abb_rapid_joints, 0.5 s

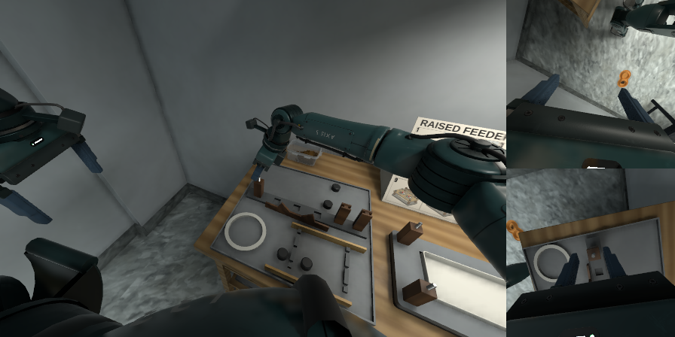R joints 88 -3 -96 57 -81 65 -24, 533 125 136, 5 33 -94, 99 -14 0, 45. L joints 117 104 -86 133 106 -115 132, 237 408 283, 1 0 -100, -98 -18 -1, 110. Torso joints 404. Base. Head 16 42. Camera 110 23 539, 72 20 -67, 27 -96 0
T_ROB_R: MoveAbsJ [87.6,-2.8,-96.1,57.5,-80.9,65.4,-24.0], vmax, fine, tool0;
T_ROB_R: g_MoveTo 45.3;
T_ROB_L: MoveAbsJ [116.6,104.2,-86.3,132.8,106.0,-115.5,132.2], vmax, fine, tool0;
T_ROB_L: g_MoveTo 110.0;
Set_torso [404.3];
Set_base [0.0,0.0,0.0];
Set_head [15.8,42.0];

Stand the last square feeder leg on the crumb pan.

T_ROB_R: MoveAbsJ [86.3,-3.3,-96.6,56.1,-81.2,64.7,-25.0], vmax, fine, tool0;
Set_base [-0.1,0.1,0.0];
